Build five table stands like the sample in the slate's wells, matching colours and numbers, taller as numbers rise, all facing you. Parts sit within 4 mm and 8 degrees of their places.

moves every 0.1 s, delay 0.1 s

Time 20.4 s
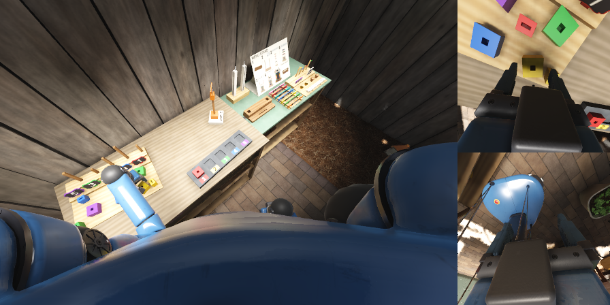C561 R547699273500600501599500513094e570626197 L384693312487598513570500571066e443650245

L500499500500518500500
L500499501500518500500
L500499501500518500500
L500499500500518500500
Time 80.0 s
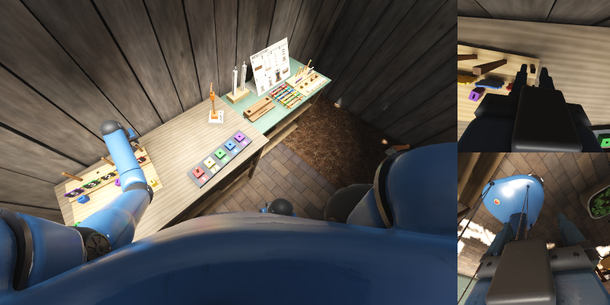C561 R547699273500600501599500513094e570626197 L368681368481594529584500554029e420635283

L500521501
L500518501
L500513500
L500508500
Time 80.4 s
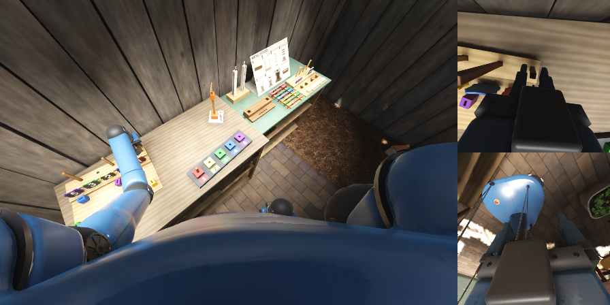C561 R547699273500600501599500513094e570626197 L368690369481594529584500554029e420635283

L500504500
hold
hold
L500500500500500500472
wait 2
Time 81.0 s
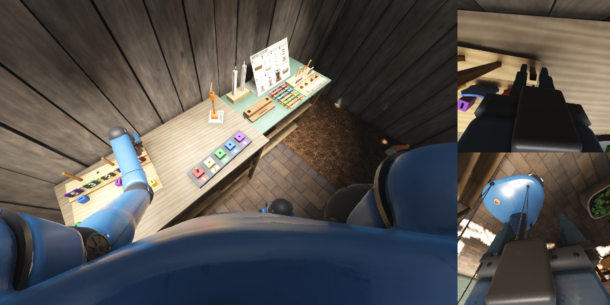C561 R547699273500600501599500513094e570626197 L368692369481594529584500554029e420636283

hold
hold
hold
hold
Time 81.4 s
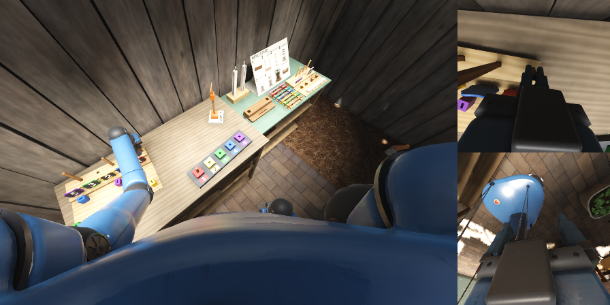C561 R547699273500600501599500513094e570626197 L368692369481594529584500554012e420635283

hold
L500488499
L501477499
L505477499
L512483498
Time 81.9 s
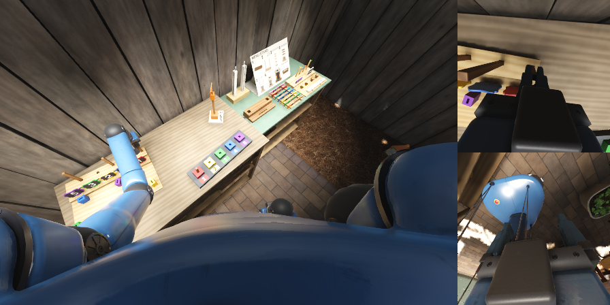C561 R547699273500600501599500513094e570626197 L369686369481594529584500554012e421636283

L525488495500499500500
L539491492500497499500
L549494491500497499500
L552496490500497500500
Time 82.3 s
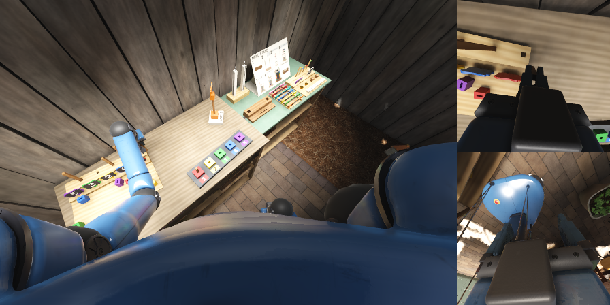C561 R547699273500600501599500513094e570626197 L382680366481594529583500556012e426639279

L553497489500497500500
L554497489500497500500
L554497490500497500500
L553497490500497499500
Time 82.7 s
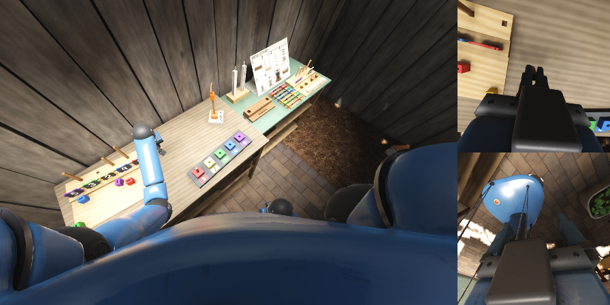C561 R547699273500600501599500513094e570626197 L405679361479594528580500560012e437644271

L553497490499497499500
L553497490499497500500
L554497490500497500500
L554497490500498499500
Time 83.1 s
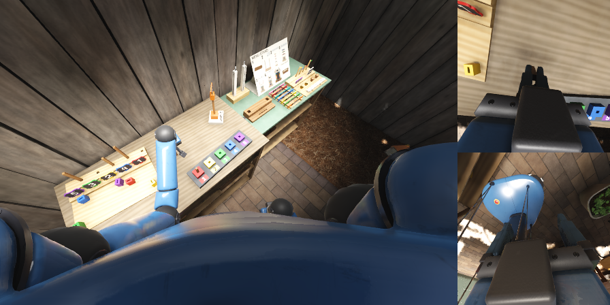C561 R547699273500600501599500513094e570626197 L429678356478594526577501564012e444647265

L553497489500498499500
L553497489500497500500
L552497490500497500500
L551498491500497499500
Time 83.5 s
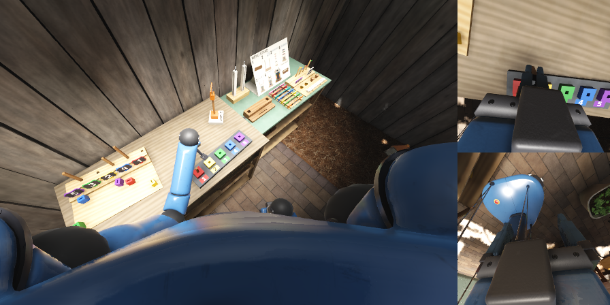C561 R547699273500600501599500513094e570626197 L453676351476594526574500567012e449647262

L546501492500497499500
L538504493
L524508495
L512510497
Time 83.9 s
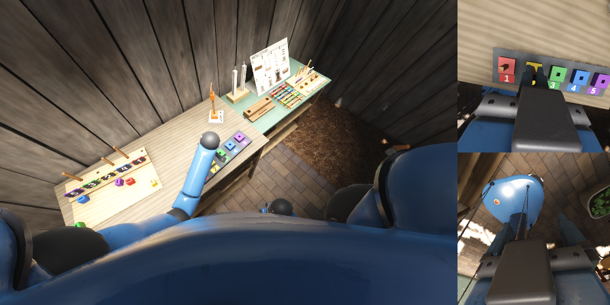C561 R547699273500600501599500513094e570626197 L471677347476594525572500569012e454647263

L504506499
L501501500500499500500
hold
L500500500
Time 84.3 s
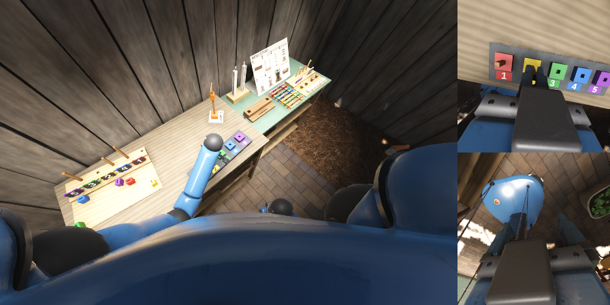C561 R547699273500600501599500513094e570626197 L473679347476594525572500570012e455647263

hold
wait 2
L500501500
L500503500500501500500
L500504500
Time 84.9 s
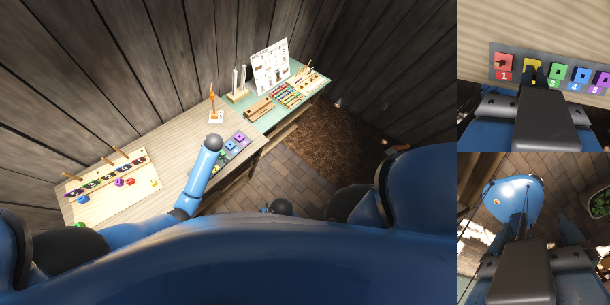C561 R547699273500600501599500513094e570626197 L473680347476594525572500570012e455647263

L500505500
L500505500
L500505500
L500505500500500499500
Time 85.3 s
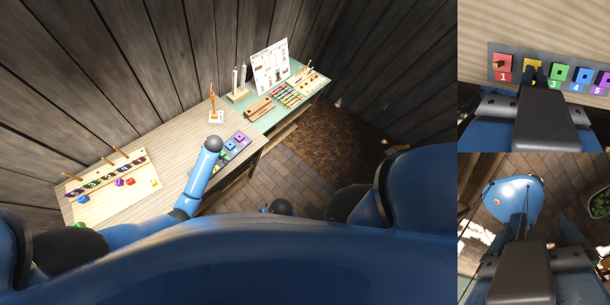C561 R547699273500600501599500513094e570626197 L473682347476594525572500569012e455647262

L500505500
L500506500
L500506500
L500505500
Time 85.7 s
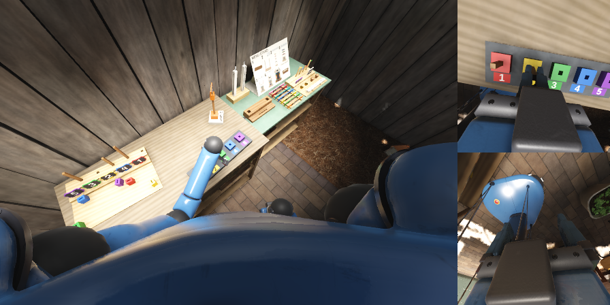C561 R547699273500600501599500513094e570626197 L473685347477594525572500569012e454647262

L500505500
L500505500
L500505500
L500506500
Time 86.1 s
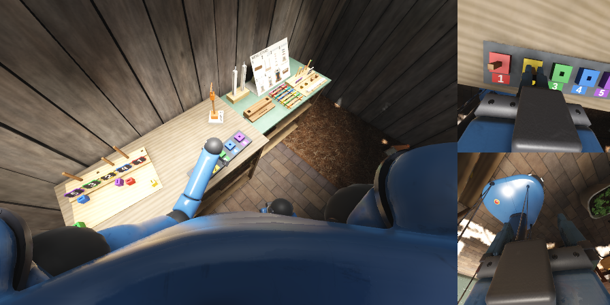C561 R547699273500600501599500513094e570626197 L473687347477594525572500569012e454647261

L500504500
hold
L500500500
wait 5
L500500500500500500511
hold
hold
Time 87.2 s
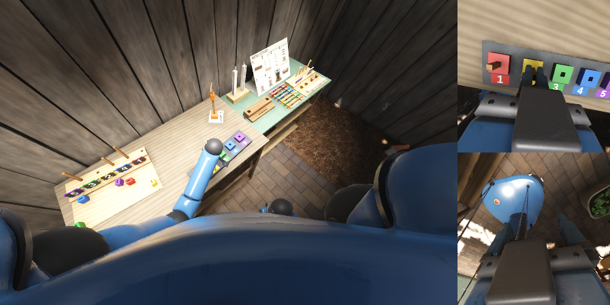C561 R547699273500600501599500513094e570626197 L473688347477594525572500569012e454647261

hold
hold
hold
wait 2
L500488500
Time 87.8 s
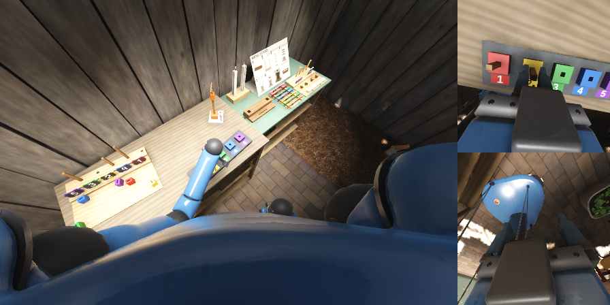C561 R547699273500600501599500513094e570626197 L473688347477594525572500569023e454647261

L500476500500500500506
L497475499
L491480499
L478484497499501500500
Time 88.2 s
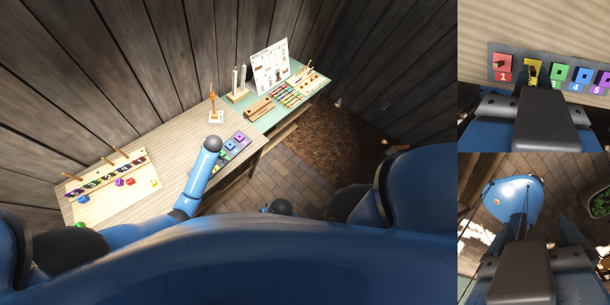C561 R547699273500600501599500513094e570626197 L472681347477594525572499569028e454647262

L465486495
L454489493499502500500
L448491493499502499500
L447493493499502499500
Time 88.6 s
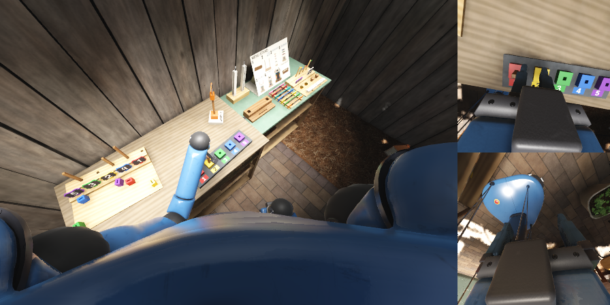C561 R547699273500600501599500513094e570626197 L458674345478594524574500568029e450648259

L447495493499502500500
L446496493500502501500
L446498494500502501500
L446499495500502500500
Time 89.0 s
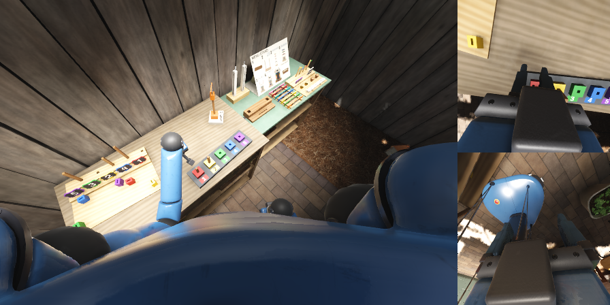C561 R547699273500600501599500513094e570626197 L435672342480595524576500565029e446649255

L445501495499502500500
L445502495499502501500
L446502496500502501500
L446503497500502501500
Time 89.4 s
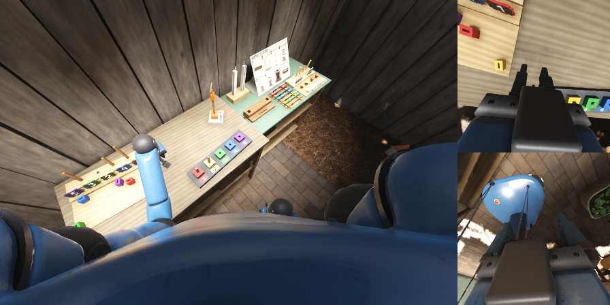C561 R547699273500600501599500513094e570626197 L410672340481595524578500563029e442648256

L446503497500502501500
L446502499501502500500
L445502500501502500500
L445501501500502501500
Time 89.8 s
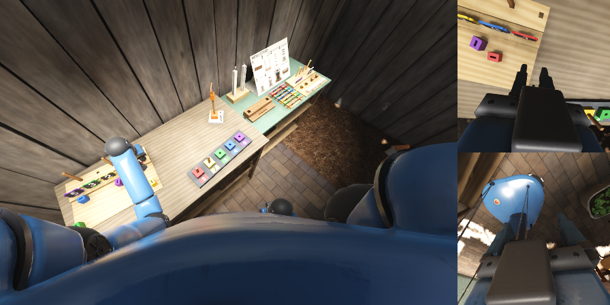C561 R547699273500600501599500513094e570626197 L386673339482595525580499560029e435647260

L446499503500502501500
L446498505500502501500
L446497507501502501500
L447497508501502501500
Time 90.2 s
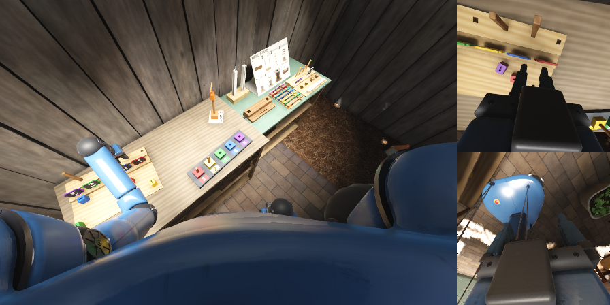C561 R547699273500600501599500513094e570626197 L362674340482595526582500557029e423643268

L448498508501502502500
L454500508
L463503507501501501500
L476506505
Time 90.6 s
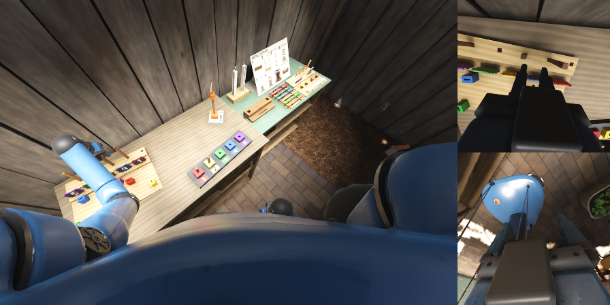C561 R547699273500600501599500513094e570626197 L340673344482594528584500555029e408635275

L487507503
L496505502
hold
hold
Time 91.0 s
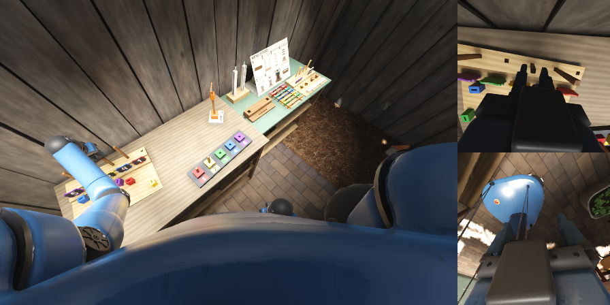C561 R547699273500600501599500513094e570626197 L332676346482594529584500554029e404631277

hold
hold
L500509501500501500500
L500519502
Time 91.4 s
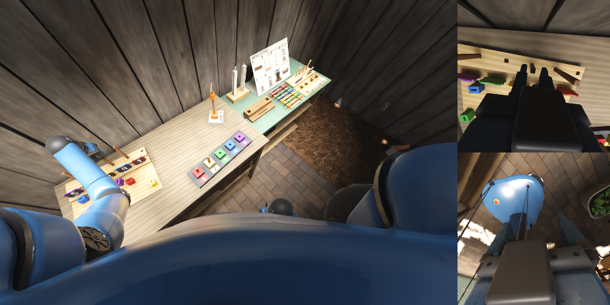C561 R547699273500600501599500513094e570626197 L332676346481594529584500554029e404631277

L500521501
L500518501
L500513500
L501508500
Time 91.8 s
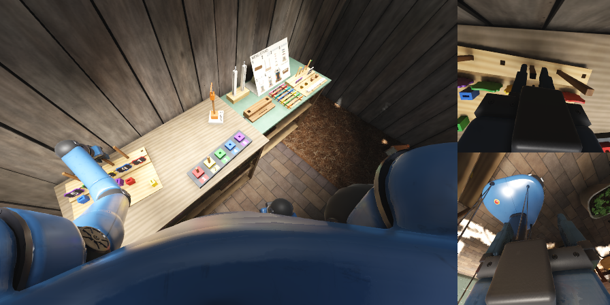C561 R547699273500600501599500513094e570626197 L332685346482594529585500553029e404631277

L501504500
hold
L500500500
L500500500500500500472
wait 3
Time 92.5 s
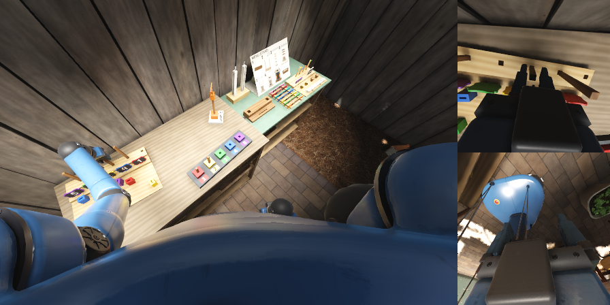C561 R547699273500600501599500513094e570626197 L333687346482594529585500553029e404631277

hold
hold
hold
hold
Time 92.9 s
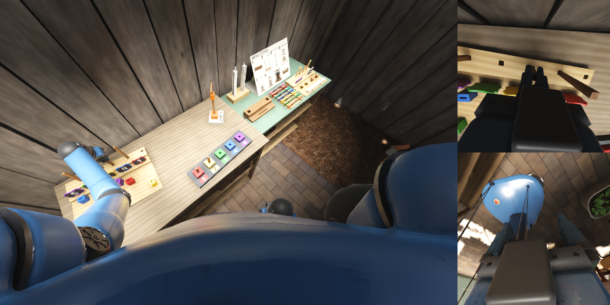C561 R547699273500600501599500513094e570626197 L333687346482594529585500553012e404631277

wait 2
L500488500
L501476500
L505471500
L511471500
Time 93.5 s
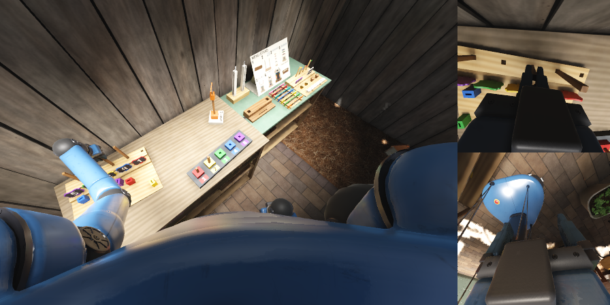C561 R547699273500600501599500513094e570626197 L333680346482594529585500553012e404631277

L524473501499499500500
L537477502499498499500
L545482502499498499500
L549487501499498499500
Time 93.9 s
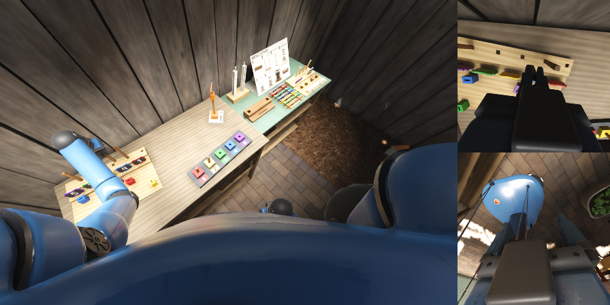C561 R547699273500600501599500513094e570626197 L345669347481594528584500555012e410635276

L551491502499498499500
L551493502499498499500
L551495503
L552497504499499499500
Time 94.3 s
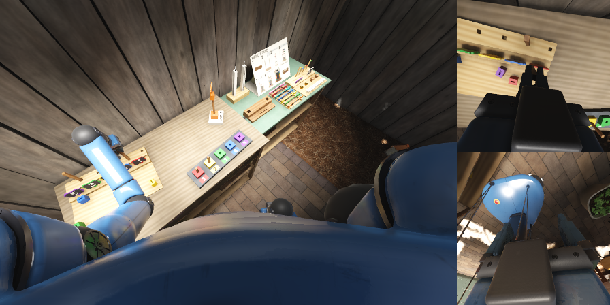C561 R547699273500600501599500513094e570626197 L367665347481595526582500557012e421640273

L552498505499498499500
L551498505
L552499505500498499500
L552500506500498499500
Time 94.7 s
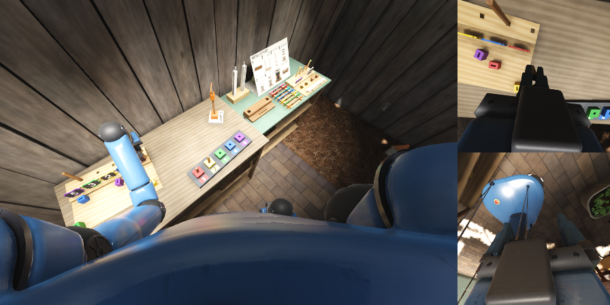C561 R547699273500600501599500513094e570626197 L390664349481595525581500559012e431644270

L551502506500498500500
L551502507500498500500
L551502507500498499500
L551503507500498499500
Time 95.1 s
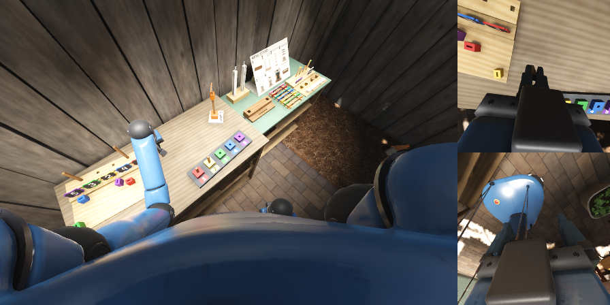C561 R547699273500600501599500513094e570626197 L413664352480595524578501562012e439646268

L551503507
L550503507500499500500
L550503507500498500500
L551503507501498500500
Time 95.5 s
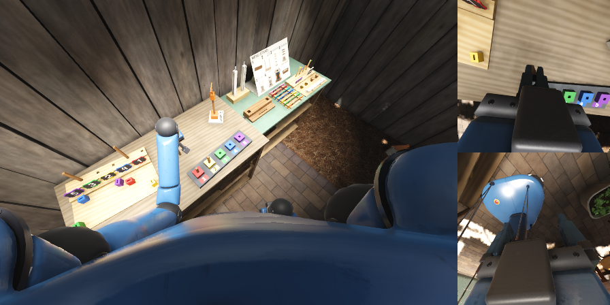C561 R547699273500600501599500513094e570626197 L436666354479595524577501564012e445646268

L551503507501498500500
L551504508
L551504508500499500500
L550504508501498500500
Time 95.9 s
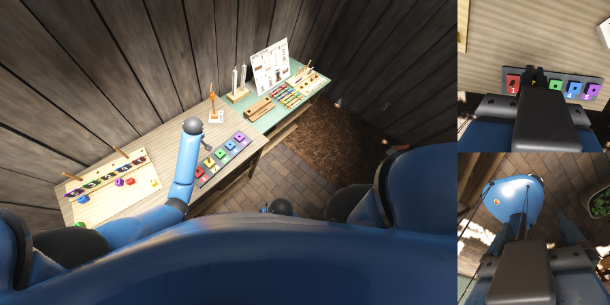C561 R547699273500600501599500513094e570626197 L458668357478595524575501566012e452644272

L549505507501498500500
L548507507501498500500
L542508507
L533509505501499500500
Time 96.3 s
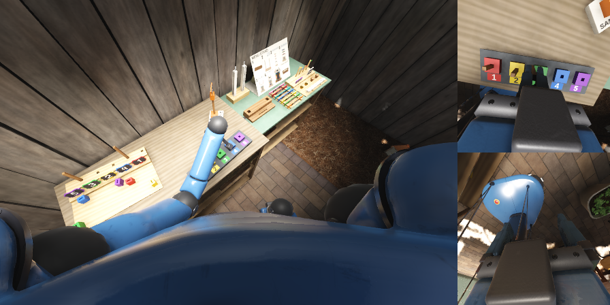C561 R547699273500600501599500513094e570626197 L480670360476594524573501569012e461641277

L520510503
L510509501
L504506500
hold
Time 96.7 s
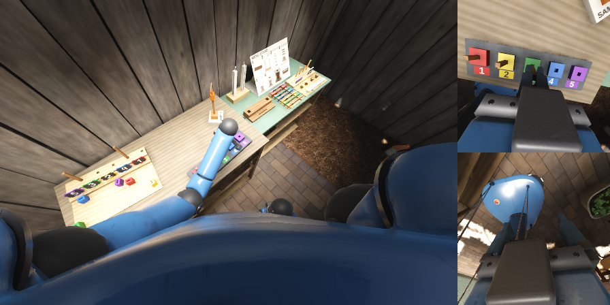C561 R547699273500600501599500513094e570626197 L488674361476594525572500569012e465639279

hold
hold
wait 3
L500501500
L500502501
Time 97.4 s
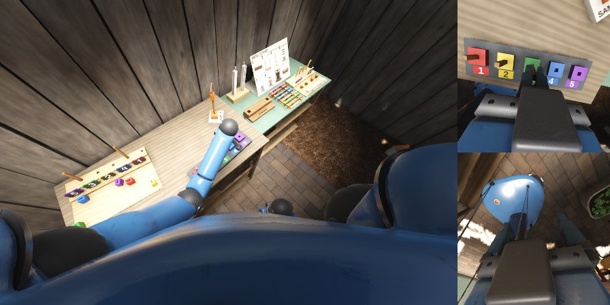C561 R547699273500600501599500513094e570626197 L488675361476594525572500569012e465639279

L500504501
L500505500
L500505500
L500505500
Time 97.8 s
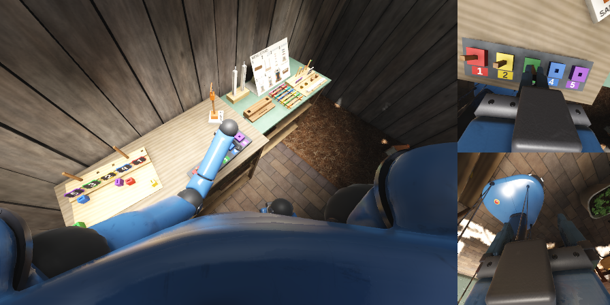C561 R547699273500600501599500513094e570626197 L488676362476594525572500569012e465639279

L500505500
L500506499
L500506500
L500505500
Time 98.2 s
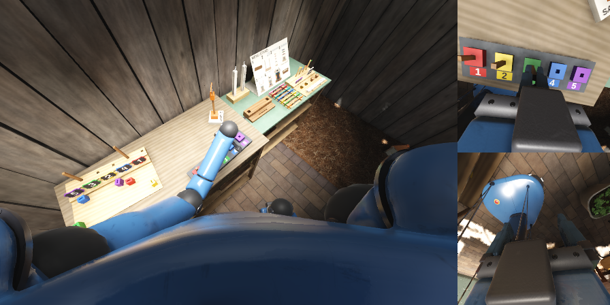C561 R547699273500600501599500513094e570626197 L488679362476594525572500569012e465640278

L500505500
L500505500
L500505500
L500505500
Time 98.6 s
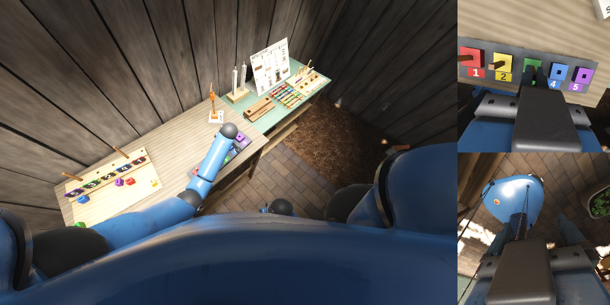C561 R547699273500600501599500513094e570626197 L488681362476594525572500569012e465640278

L500504500
L500502500
hold
hold
L499500500499500500511
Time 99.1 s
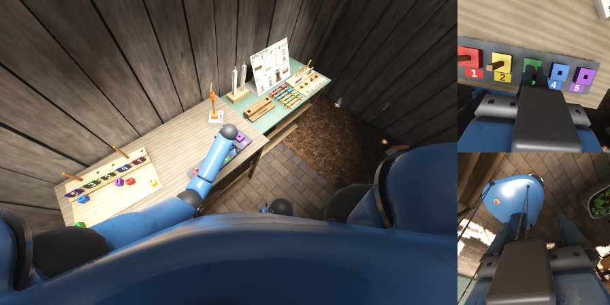C561 R547699273500600501599500513094e570626197 L488683362476594525572500569012e465640278

hold
L500500500
hold
L500500500
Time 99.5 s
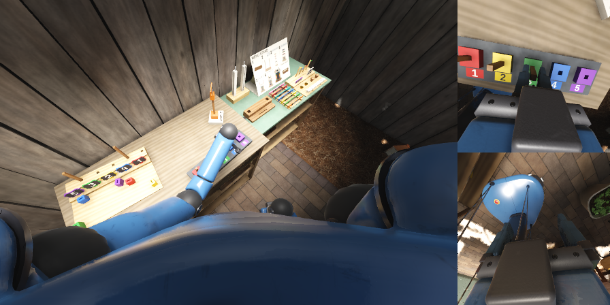C561 R547699273500600501599500513094e570626197 L488683362476594524572501569023e465640278

hold
hold
hold
hold
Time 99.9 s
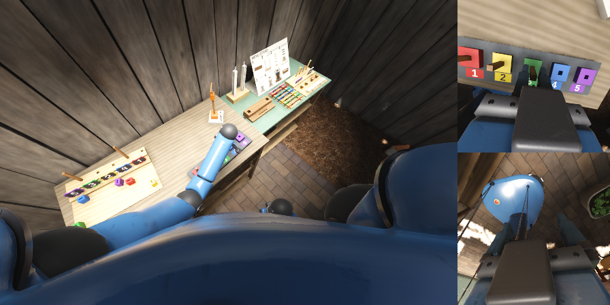C561 R547699273500600501599500513094e570626197 L488683362476594524572500569023e465640278

hold
L500488500
L500477500500500500506
L498476499
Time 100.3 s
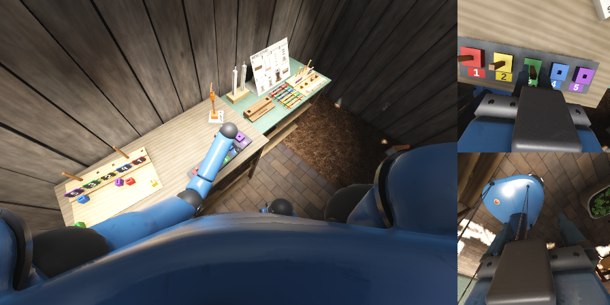C561 R547699273500600501599500513094e570626197 L488680362476594524572500569023e465640278

L493480498
L480485496
L467489493500501500500
L456493491
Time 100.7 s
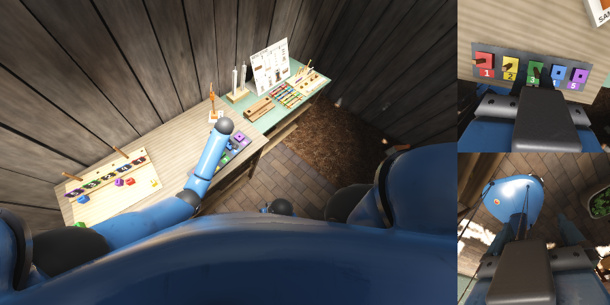C561 R547699273500600501599500513094e569626197 L482672360476594524572500569029e463640278

L450495490500501501500
L448496488500502501500
L449497488
L449499488500501500500
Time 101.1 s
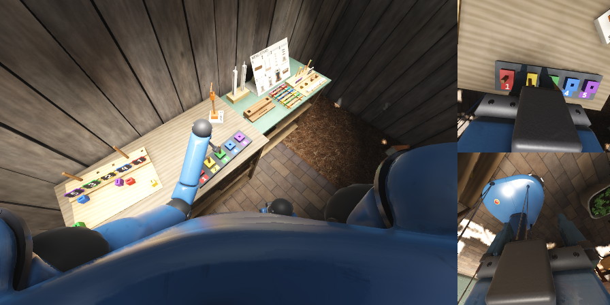C561 R547699273500600501599500513094e570626197 L460669356477594525574500567029e455644271

L448499488500501501500
L448499488500501501500
L449499489500502500500
L448499489
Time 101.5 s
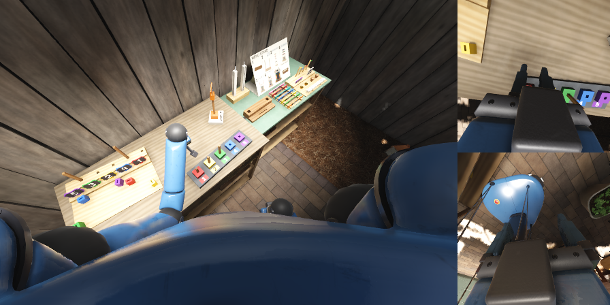C561 R547699273500600501599500513094e570626197 L437669351478594526576500566029e447647264

L448499489500501501500
L449499488500501501500
L449499488500501501500
L448500488500502501500
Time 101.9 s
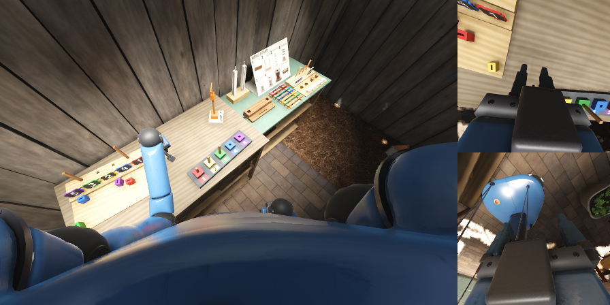C561 R547699273500600501599500513094e570626197 L414669346478594526577500564029e442648260

L448500488
L449500488500501500500
L449500488500501500500
L449500488500501501500
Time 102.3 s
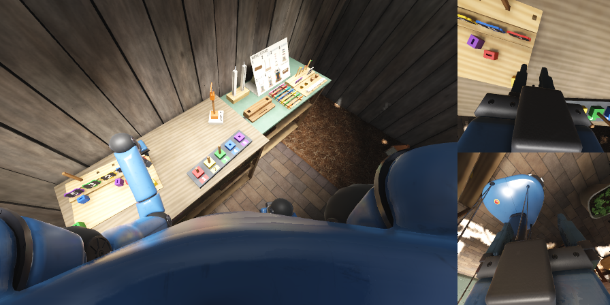C561 R547699273500600501599500513094e570626197 L391669341479594527579500562029e437647260

L449499488500502501500
L448499488
L448499488500501500500
L449499488500501500500
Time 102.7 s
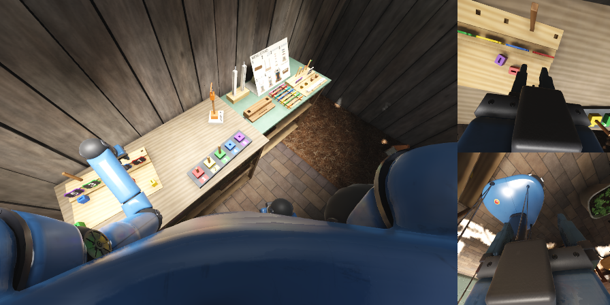C561 R547699273500600501599500513094e570626197 L368669336479594528580500560029e429646263

L449498489500501501500
L449498489500501501500
L449498489500502500500
L448498489
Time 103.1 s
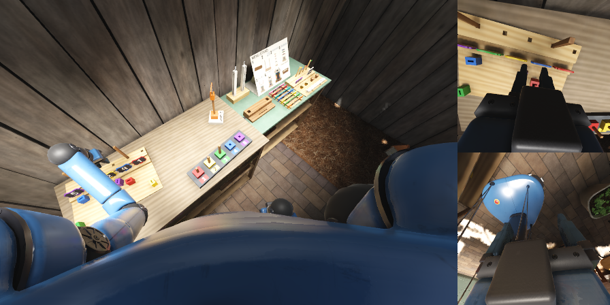C561 R547699273500600501599500513094e570626197 L345668331480594528581500558029e417641266

L448497490500501501500
L448497490500501501500
L449497490500501500500
L449498490500501500500
